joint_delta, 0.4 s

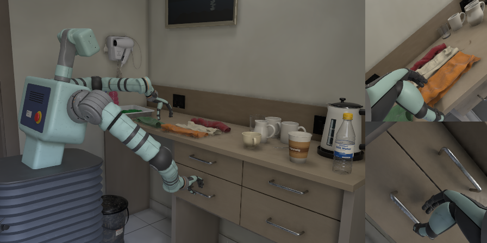R joints 50 40 -72 67 -33 -50 138, 645 -234 594, 58 0 -81, 81 0 58, 33, tips 13 17 104, 18 62 105, 4 63 105. L joints 100 39 -70 91 79 -87 106, 628 -7 927, 7 -15 -99, -100 0 -7, 68, tips 13 1 105, 17 -79 105, 3 -79 105. Torso joints 152. Base. Camera -524 -1347 1259, 68 71 -20, 73 -69 2

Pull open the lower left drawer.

R503492499483492507507500t500500500i500500500m500499499 L500500500500500500500499t500500500i500500500m500500500 B500500500
